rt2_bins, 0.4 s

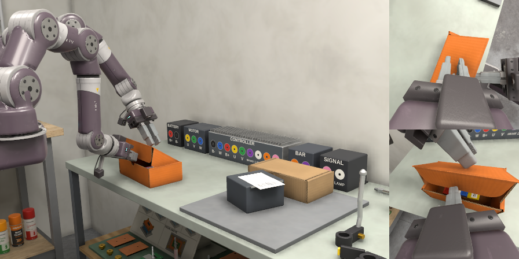R 462 28 85, 79 39 -47, 44 -90 0, 0. L 537 18 126, 14 -56 -82, -98 -22 -1, 19. Base. Camera -153 -1247 464, 55 81 -21, 82 -57 -3

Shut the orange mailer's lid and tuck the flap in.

0 121 128 128 128 128 128 254 121 127 119 128 128 128 200 128 128 128
